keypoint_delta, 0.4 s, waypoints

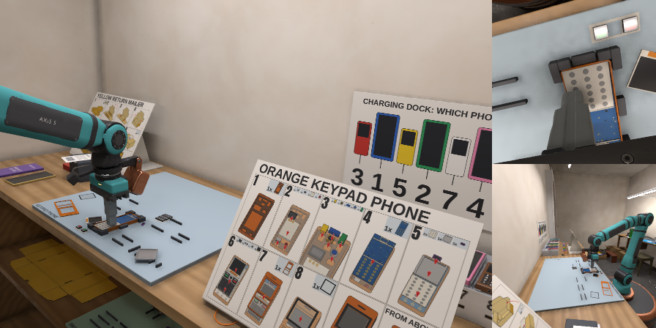R -332 456 966, 2 100 2, -75 0 66, 0. Base. Camera 496, 1 28 96, 100 -5 0

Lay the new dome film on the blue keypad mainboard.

R503506495498500497498500496 B500500500
